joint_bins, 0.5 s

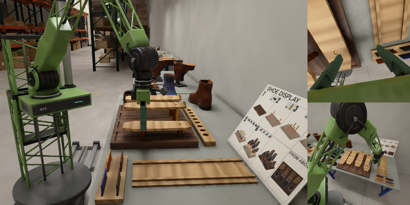R joints -8 38 109 0 34 -42, 804 105 134, 0 0 -100, 76 -65 0, 100. Torso joints 595. Base. Camera 1433 -447 467, -69 67 -29, 69 72 1

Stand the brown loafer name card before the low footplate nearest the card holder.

157 136 120 128 128 99 246 128 128 128 128
